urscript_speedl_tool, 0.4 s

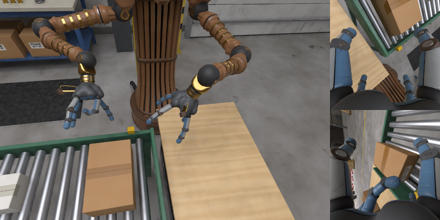R -298 661 416, 10 58 -81, 45 70 55, 195, tips 0 -110 179, 109 0 179, 0 140 161, 26 0 114. L 54 670 452, -47 87 -15, -77 -49 -40, 195, tips 0 110 179, 110 0 179, 0 -110 179, -110 0 179. Camera 958, 4 79 61, 100 -5 0

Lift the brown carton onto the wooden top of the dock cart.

speedl(in_tool([0.008, -0.085, 0.072, 0.25, -0.45, -0.48]), a=5) # right
rq_move(0) # right
set_thumb([0.000, 0.000, 0.000]) # right
set_index([0.000, 0.000, 0.000]) # right
set_middle([0.000, 0.000, 0.000]) # right
set_ring([0.000, 0.000, 0.000]) # right
speedl(in_tool([0.060, 0.122, 0.074, -0.27, 0.01, -0.14]), a=5) # left
rq_move(0) # left
set_thumb([0.000, 0.000, 0.000]) # left
set_index([0.000, 0.000, 0.000]) # left
set_middle([0.000, 0.000, 0.000]) # left
set_ring([0.000, 0.000, 0.000]) # left
